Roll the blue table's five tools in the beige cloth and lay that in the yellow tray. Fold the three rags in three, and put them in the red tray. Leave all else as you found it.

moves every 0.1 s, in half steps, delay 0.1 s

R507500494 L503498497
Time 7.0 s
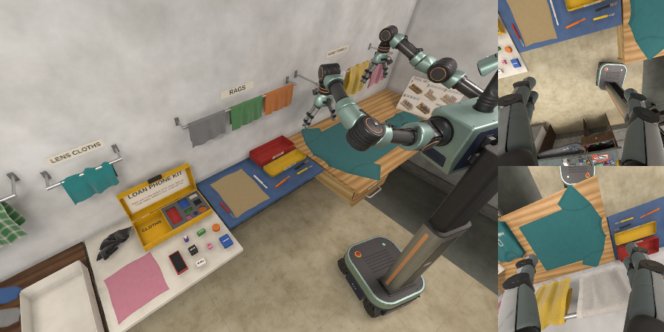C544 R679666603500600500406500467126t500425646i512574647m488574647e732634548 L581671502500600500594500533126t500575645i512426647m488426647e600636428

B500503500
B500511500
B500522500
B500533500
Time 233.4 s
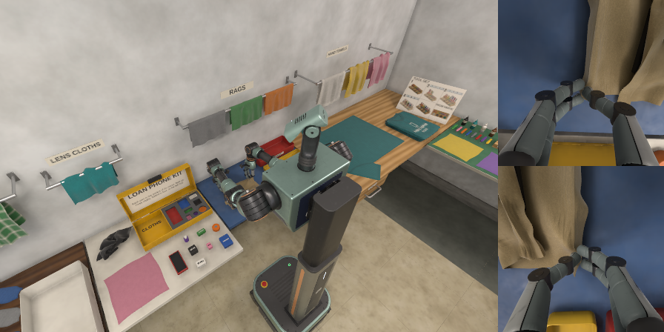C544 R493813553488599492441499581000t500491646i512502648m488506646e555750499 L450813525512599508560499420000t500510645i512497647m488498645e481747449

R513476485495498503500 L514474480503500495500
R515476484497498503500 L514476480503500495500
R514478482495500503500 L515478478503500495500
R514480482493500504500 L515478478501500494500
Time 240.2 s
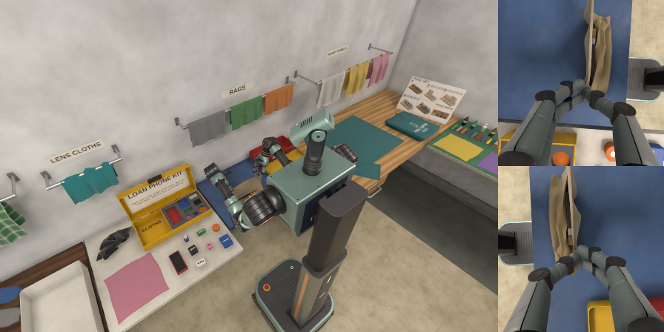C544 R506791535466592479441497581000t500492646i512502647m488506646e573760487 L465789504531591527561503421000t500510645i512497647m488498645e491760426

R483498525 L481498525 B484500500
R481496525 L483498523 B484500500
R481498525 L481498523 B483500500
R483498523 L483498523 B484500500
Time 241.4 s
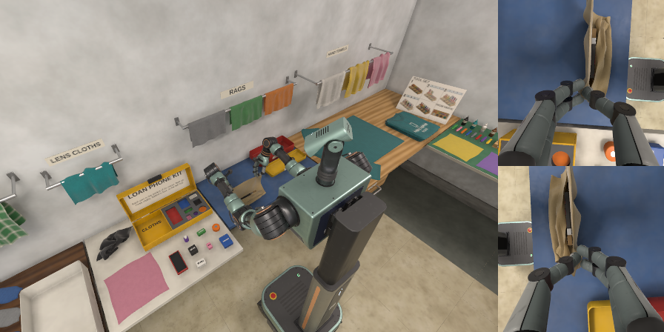C544 R507791535466592479442497581000t500492646i512502647m488506646e576750485 L465789504531591527561503421000t500510645i512497647m488498645e491751423

hold
hold
hold
hold
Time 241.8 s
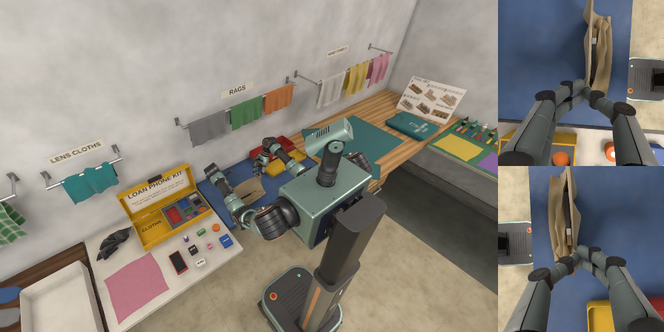C544 R506791535466592479442497581000t500492646i512502647m488506646e576750486 L465789504531591527561503421000t500510645i512497647m488498645e491751423

R504496493 L504496493
R508498490502500500500 L508498490500500502500
R513498485504502501500 L511500487501500504500
R516498480504502501500 L516500482501498506500
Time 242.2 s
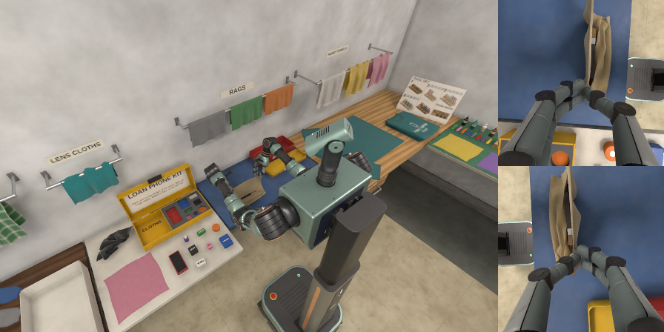C544 R508791534465592481442495581000t500492646i512502647m488506646e577752483 L466790503530591527561504421000t500510645i512497647m488498645e492752422

R521498474506502501500 L521498474502498508500
R524498470506502501500 L524500470502498508500
R523500468507502502500 L523504468503498505500
R522504470505502503500 L522508470505498505500
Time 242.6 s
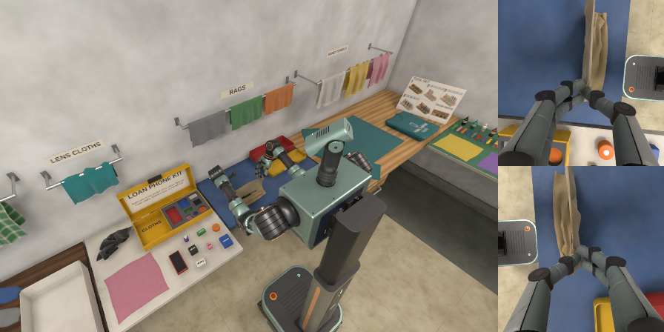C544 R511791529464592484443492582000t500492646i512502647m488506646e580758476 L470790498525592529562508422000t500510645i512497647m488498645e499758417

R522510472505502503500 L520510472505498503500
R522514472505504503500 L520514472505498503500
R520518472505504503500 L522516472505498503500
R518518473505502503500 L520518472503498503500
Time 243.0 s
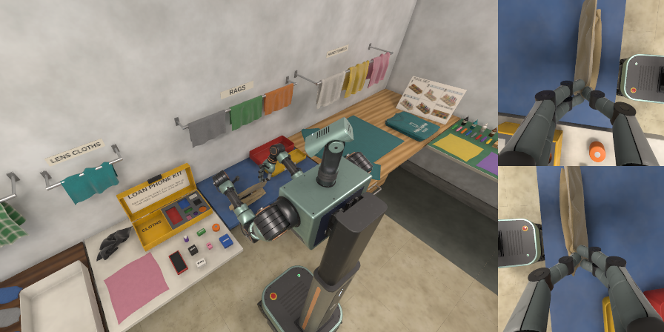C544 R516794523462592489446487583000t500492646i512502647m488506646e584763467 L474793492522592533563513423000t500510645i512497647m488498645e506763410

R519520475 L519520475503498503500
R519520475501500504500 L517522475504498501500
R517524477501502504500 L517524477
R518526479 L515526478502500501500
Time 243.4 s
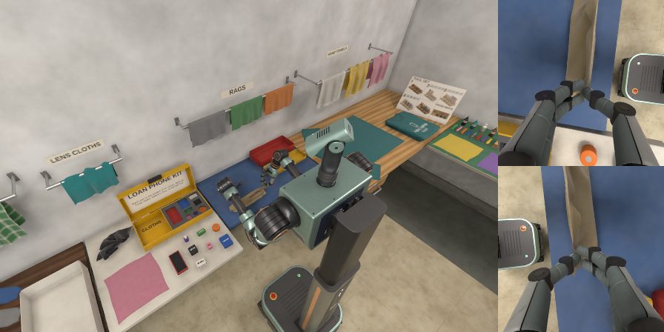C544 R519799518459591491447484583000t500492646i512502647m488506646e588767461 L478798487521591536564515424000t500510645i512497647m488498645e511766404

R514526482502502501500 L516526480504498501500
R512528483503502503500 L514528482
R512530483501500504500 L511530485
R511530487 L509532487502500501500
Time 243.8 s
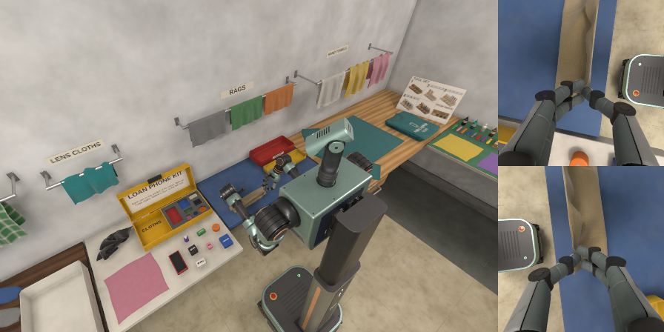C544 R522804515458590493448482584000t500492646i512502647m488506646e592769455 L480803484520590538564517425000t500510645i512497647m488498645e515768399

R510532489500500502500 L509534487504500501500
R508532490500502502500 L508532490
R506528492 L506528490502498500500
R505524495500500502500 L504524493
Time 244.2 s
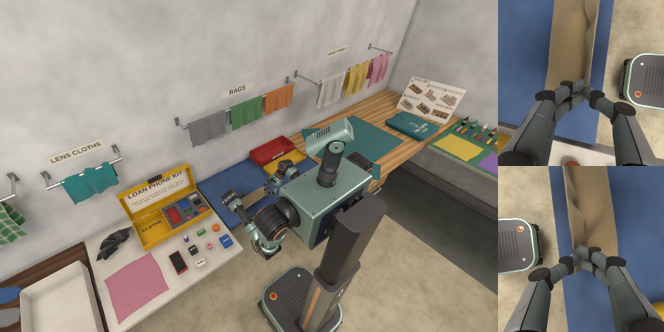C544 R524812513457590493448482584000t500492646i512502647m488506646e595770453 L482811482519590540565519426000t500510645i512497647m488498645e517770395

R503516495500500502500 L503518495502500500500
R501510498 L501512498
R501504498
hold
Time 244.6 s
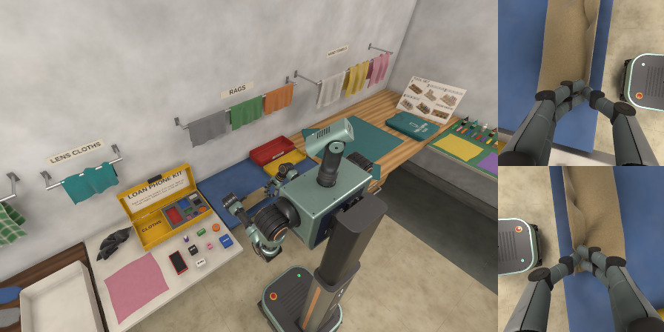C544 R524815512456589493449481584000t500492646i512502647m488506646e596770452 L482814481520589540565519426000t500510645i512497647m488498645e517770394

hold
hold
R500500500 L500500500
R500504500 L498504500
R499508502 L498508500
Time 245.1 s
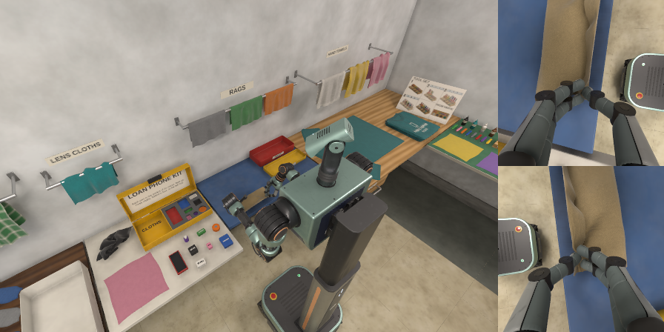C544 R524816512456589493449481584000t500492646i512502647m488506646e596770452 L482815482520589540565519426000t500510645i512497647m488498645e517770394

R499510502 L498512500
R499510502 L499514502
R499510502 L497512503
R499508502500500502500 L499508502
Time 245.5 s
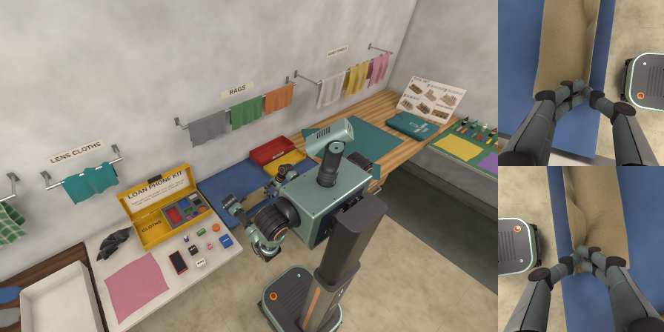C544 R523818513456589493449481584000t500492646i512502647m488506646e596770453 L481818482520589540565519426000t500510645i512497647m488498645e516770394

R499504502 L500506500
L500502500
hold
hold
R502500500
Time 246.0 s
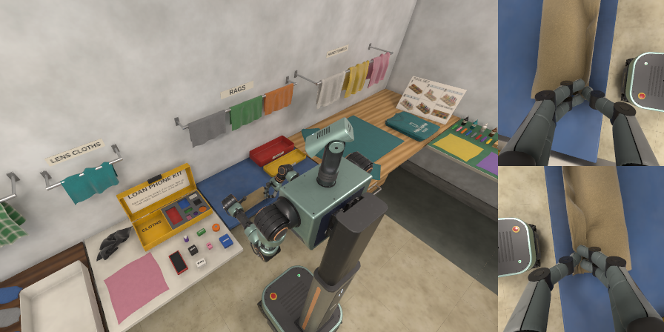C544 R523819513455589493449481584000t500492646i512502647m488506646e596770454 L481819483520589540565519426000t500510645i512497647m488498645e516770394

Ri500486493 Lm500509496
Rt500511494i500493495m500494496 Lt500489495i500508495m500503498
Rt500499498i500505498m500503499 Lt500500498i500495498m500493500
Rt500491500i500514499m500510500 Lt500507500i500487499m500486501
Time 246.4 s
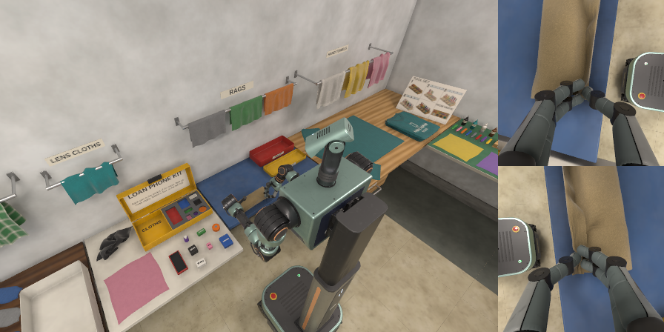C544 R523819514455589493449481584000t500492644i512505646m488507645e596770454 L481819483520589540565519426000t500510644i512495646m488495645e516770394

Rt500489501i500515500m500511501 Lt500509501i500486500m500486502
hold
Ri500505501m500504501 Li500495501
Rt500499500i500501500 Lt500501500i500499500m500499500
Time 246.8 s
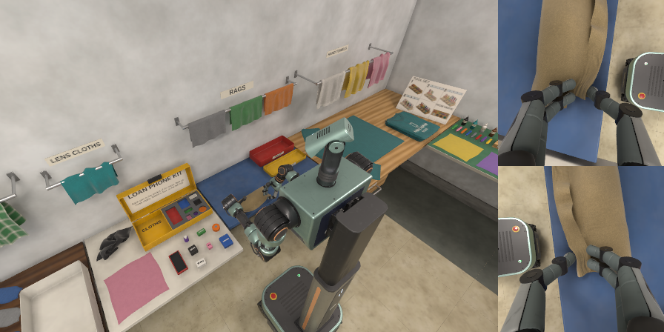C544 R523819514455589493449481584019t500482646i512517647m488517647e596770454 L481819483520589540565519426018t500518646i512483647m488483647e516770394

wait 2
R502488500500500498500 L500492498
R504478501 L498482499498500499500
R505466505498498499500 L493470498
R507460511497498495500 L486458495496502499500
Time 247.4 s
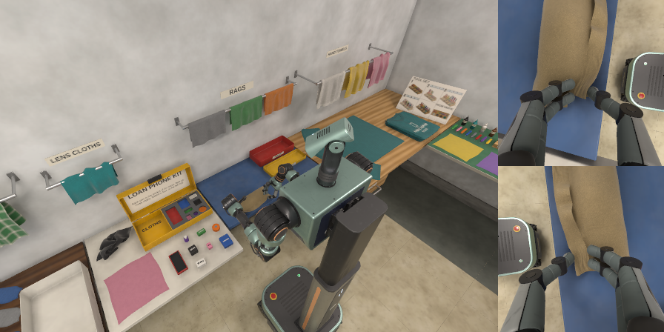C544 R523815514456590492448482584019t500482646i512517646m488518647e596770455 L480816482520590539565518426018t500518645i512483647m488483647e515770395

R504458517499498488500 L480446493498500507500
R499464523502496481500 L473438490499498515500
R494470528503496479500 L468436485500496518500
R492474535503498479500 L463436484501496520500
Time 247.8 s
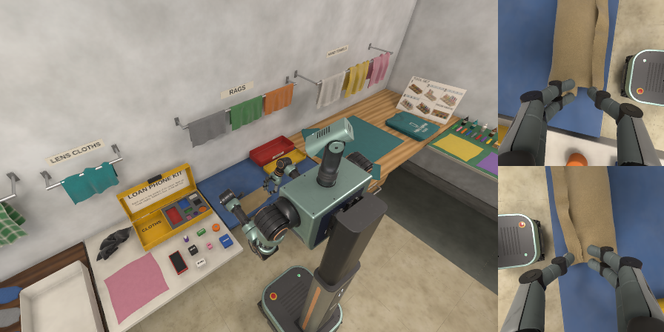C544 R524808519467594492445488582019t500482646i512517646m488518647e589767461 L474804481512591539564523427018t500518645i512483647m488483647e513769396

R489478540505498478500 L459440485503496520500
R484482543505498480500 L457440484503496520500
R482486544504498483500 L455444482502496518500
R482488545504498483500 L455444482502498516500
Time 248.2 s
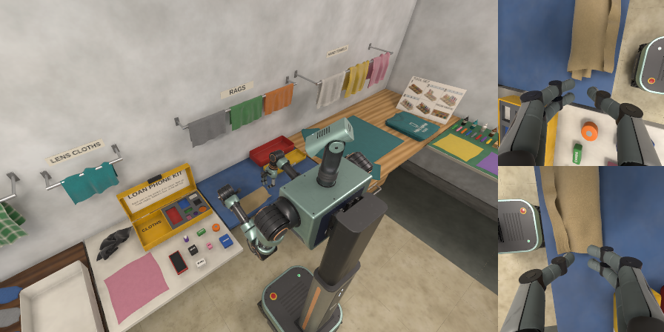C544 R521805528481598494442494581019t500482646i512517646m488518647e580761470 L465791477498591541562533429017t500518645i512483647m488483647e510769395

R482490545504498485500 L455446482501498514500
R480490546504498485500 L453446483501498514500
R483492539503500487500 L459454483501498512500
R485494532502500491500 L466462486500498510500
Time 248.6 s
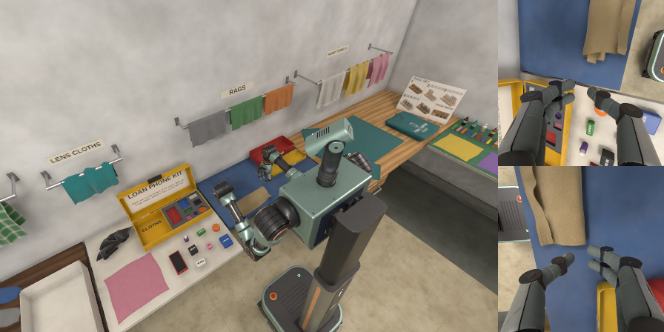C544 R517803538492600496441499581019t500482646i512517646m488518647e573752480 L455781474489590541560539430017t500518645i512483647m488483647e502768394

R491498523502500493500 L475470490500498508500
R496498517 L484480494
R498496509501500498500 L493490496
R500496502
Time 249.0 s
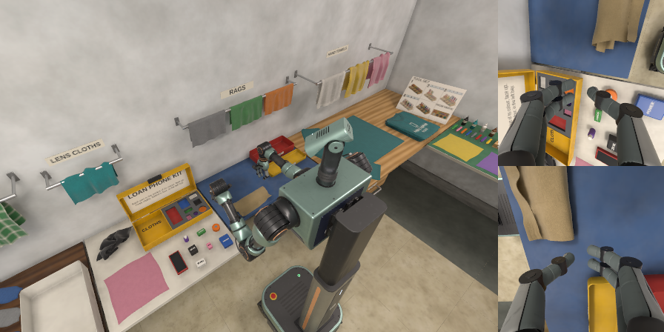C544 R515803542496600497441500581019t500482646i512517646m488518647e570748484 L451777473485590541559541431017t500518645i512483647m488483647e497767394

R501498498
hold
L504498499500500502500
hold
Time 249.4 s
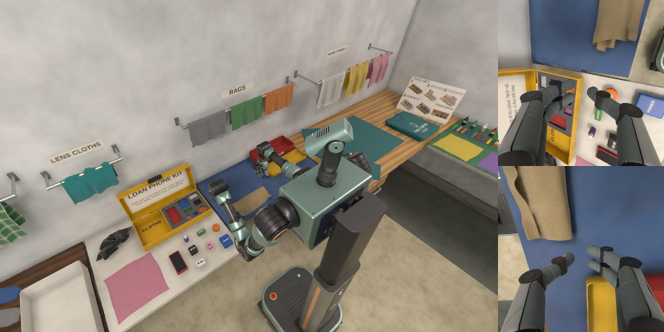C544 R515803542496600497441500581019t500482646i512517646m488518647e570748484 L451777473485590541559542431017t500518645i512483647m488483647e498768394

B499504500
B496514500
L499498496 B491528501
B486542501
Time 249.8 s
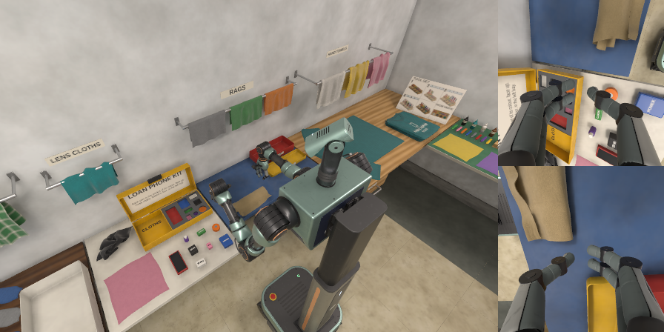C544 R513804539496600496441500581019t500482646i512517646m488518647e567748479 L448777470484590541558542430017t500518645i512483647m488483647e495768389

B483551501
B482556501
B482556501
B484550501
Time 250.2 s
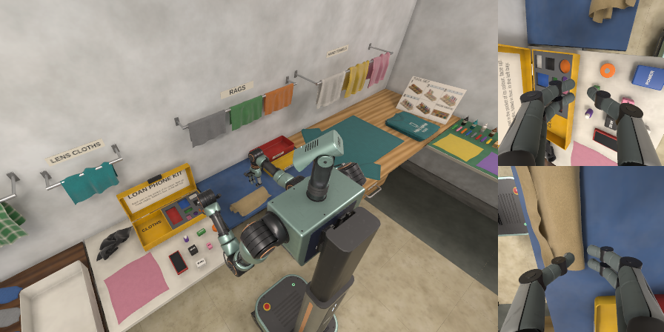C544 R499803520496600497440500580019t500482646i512517646m488518647e552748460 L435777450484590541559542431017t500518645i512483647m488483647e481768369

B487540501
B491528501
B496512500
hold
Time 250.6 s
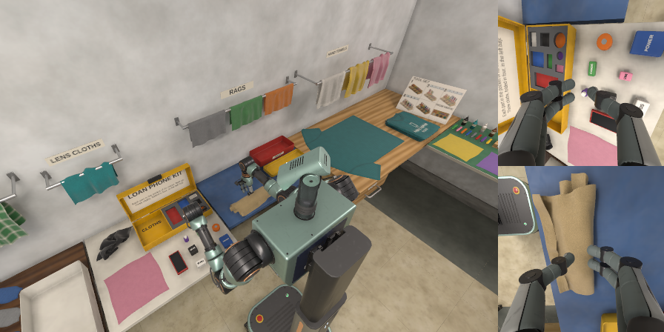C544 R489803506497600497440500580019t500482646i512517646m488518647e545748449 L424777437485590541559542431017t500518645i512483647m488483647e473768359

hold
hold
hold
hold
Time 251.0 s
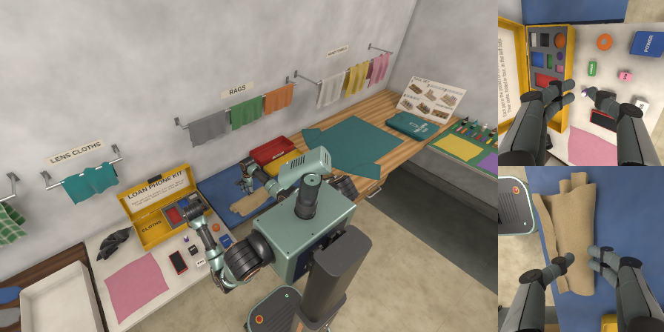C544 R490803508496600497440500580019t500482646i512517646m488518647e545748450 L426777439484590541559542431017t500518645i512483647m488483647e473768359

hold
hold
hold
hold
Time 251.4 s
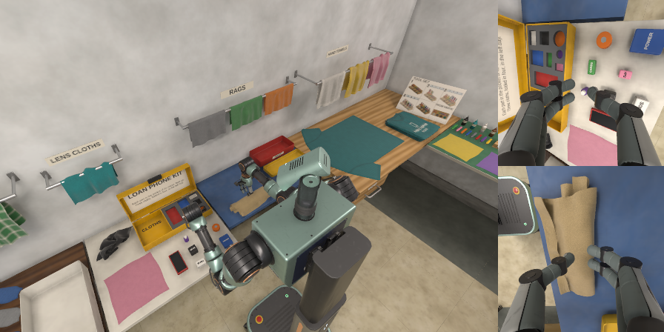C544 R490803507496600497440500580019t500482646i512517646m488518647e545748449 L425777437484590541559542431017t500518645i512483647m488483647e473768359

hold
R507498494t500492500i500508500m500507500
R516498490t500484500i500516500m500515500
R525500484m500514500
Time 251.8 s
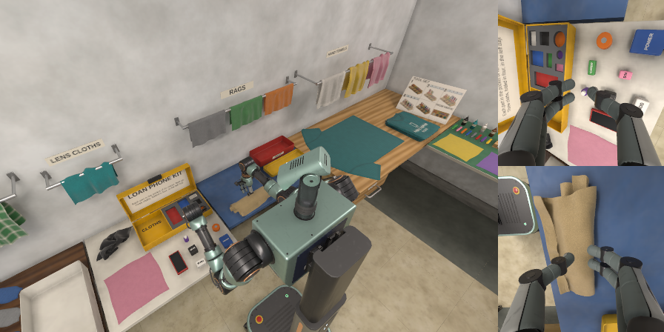C544 R491803506496600497440500580032t500475646i512524647m488524647e546749448 L425777438484590541559542431017t500518645i512483647m488483647e473768359

R533502482
R539508476
R543514473
R544520469
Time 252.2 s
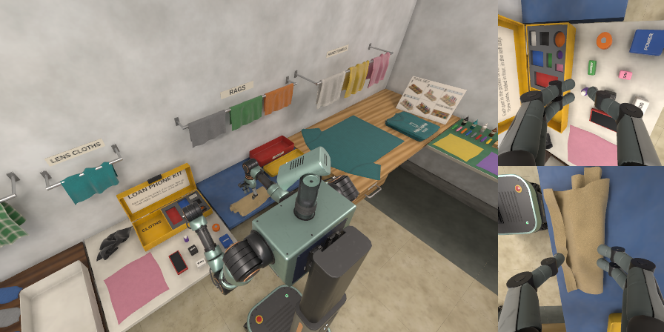C544 R498805502496600497440500580050t500466646i512533647m488533647e551756443 L425777438484590541559542431017t500518645i512483647m488483647e473768359

R540526470
R529530476
R519530485
R512524489
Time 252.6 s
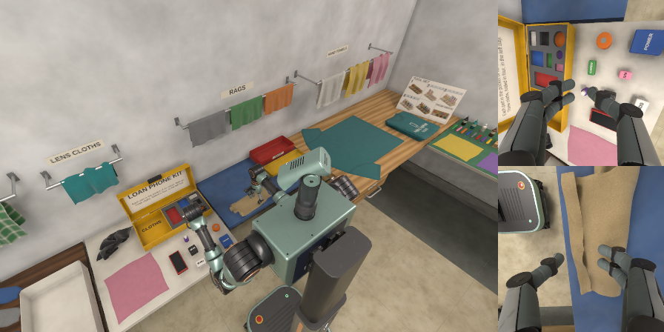C544 R505811497496600497440500580050t500466646i512533646m488533647e556761437 L425777438484590541559542431017t500518645i512483647m488483647e473768359

R506516492
hold
R503502497
hold
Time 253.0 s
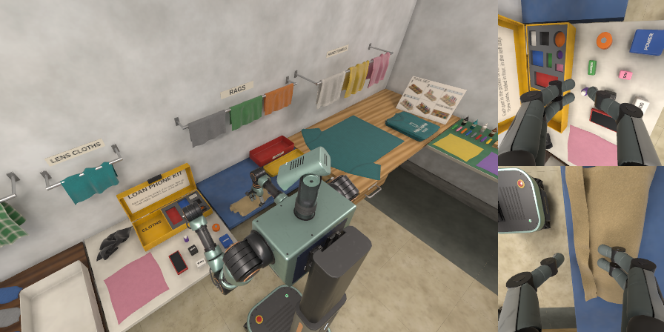C544 R505813496496600497440500580050t500466646i512533646m488533647e557762436 L425777438484590541559542431017t500518645i512483647m488483647e473768359

hold
R500500498
R501504498
R501508498500502502500
R503512495
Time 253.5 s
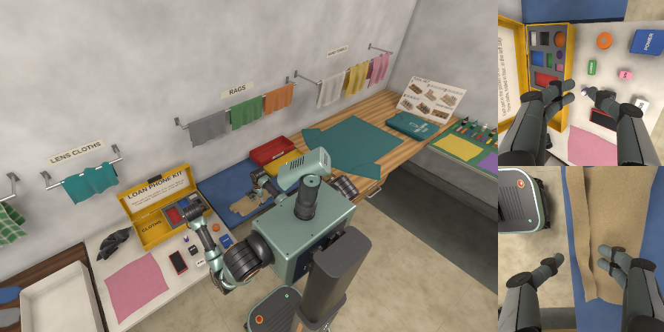C544 R505815496496600497441500581050t500466646i512533646m488533647e558762436 L425777438484590541559542431017t500518645i512483647m488483647e473768359

R506516492
R508518490
R511514485
R512510483
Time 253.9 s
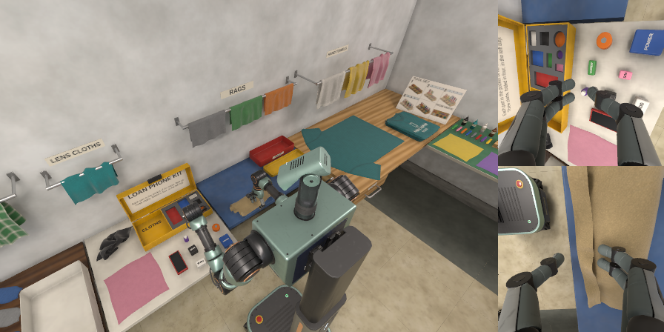C544 R507818494496600497441500581050t500466646i512533646m488533647e559763434 L425777438484590541559542431017t500518645i512483647m488483647e473768359

R514504480
R516502480
R516500480
R516498480
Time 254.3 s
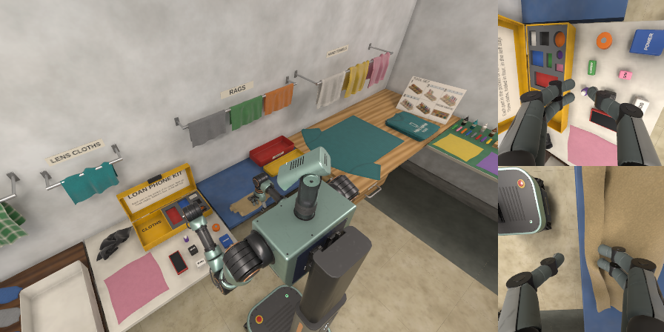C544 R509819491495600497441499581050t500466646i512533646m488533647e561765429 L425777438484590541559542431017t500518645i512483647m488483647e473768359

R516498480
R516498480
R514496482
R513496485
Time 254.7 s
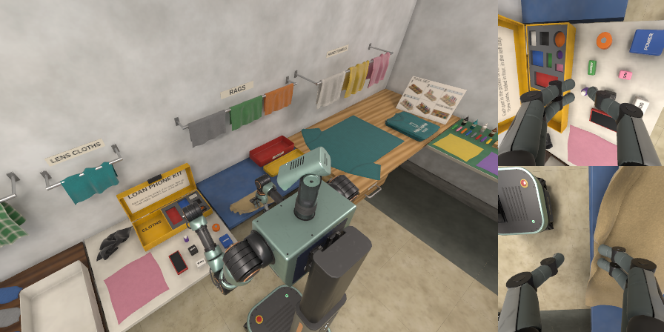C544 R512819486495600497441499581050t500466646i512533646m488533647e564767425 L425777438484590541559542431017t500518645i512483647m488483647e473768359

R510496489
R506498492
R503498495
hold
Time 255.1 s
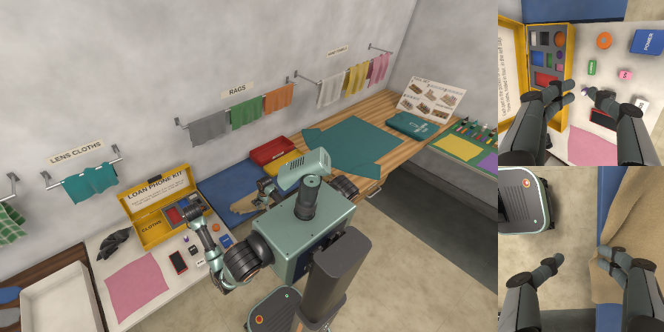C544 R514819485495600497441499581050t500466646i512533646m488533647e564768423 L425777438484590541559542431017t500518645i512483647m488483647e473768359

hold
B500500501
B498500511
B496500528
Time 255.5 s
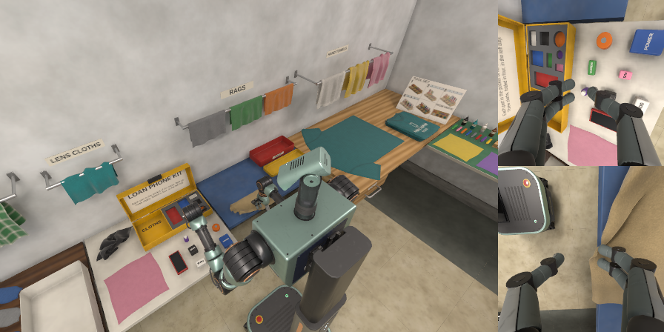C544 R512819484495600497440500580050t500466646i512533646m488533647e564768423 L425777436484590541560542431017t500518645i512483647m488483647e473768358

R501496498 B493501545
R501496496500500500500 B491501555
B491501553
B493500543
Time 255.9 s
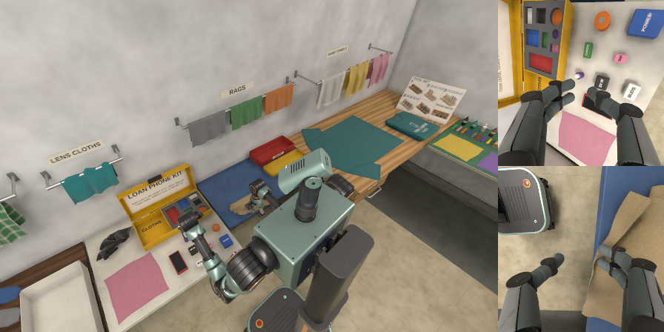C544 R499819476496600496431500572050t500466646i512533646m488533647e557768422 L418777418479590539568542439017t500518645i512483647m488483647e476768344

B497500523
hold
hold
hold
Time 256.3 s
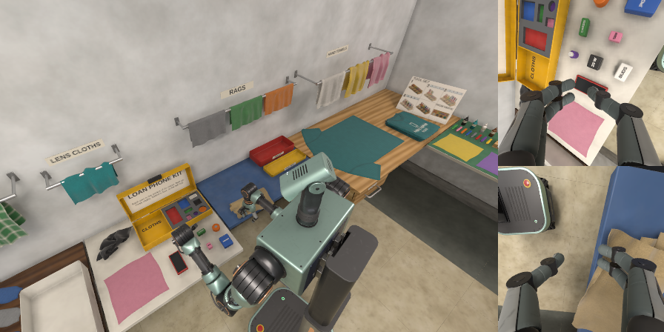C544 R493819472496600496426500568050t500466646i512533646m488533647e555767422 L416777408477590537571542444017t500518645i512483647m488483647e477768340

hold
hold
hold
hold
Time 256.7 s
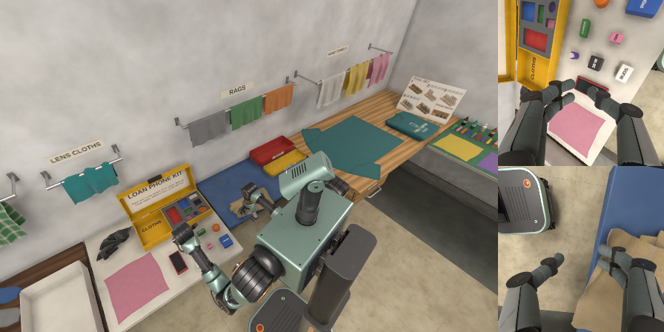C544 R493819472496600496427500568050t500466646i512533646m488533647e555768422 L416777409477590537571542444017t500518645i512483647m488483647e478768341

hold
hold
hold
R506496492t500495500i500505500m500505500
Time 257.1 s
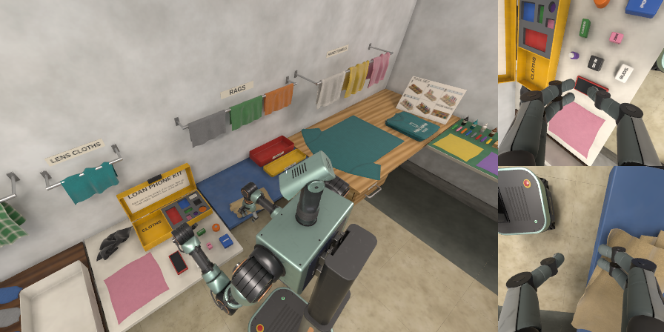C544 R493819472496600496427500568050t500466646i512533646m488533647e555768422 L416777409477590537571542444017t500518645i512483647m488483647e478768341

R510494489t500487500i500513500m500514500
R510484491t500479500i500521500m500521500
R510472498
R511460510
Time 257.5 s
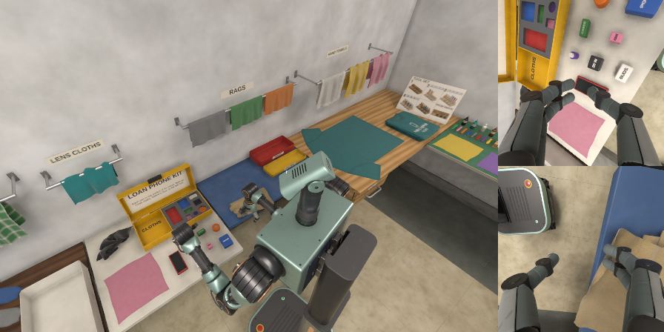C544 R495816471496600496427500568086t500448646i512551647m488551647e556768420 L416777409477590537571542444017t500518645i512483647m488483647e478768341

R510456522
R507464537500506498500
R504476549500512498500
R501486553500514498500
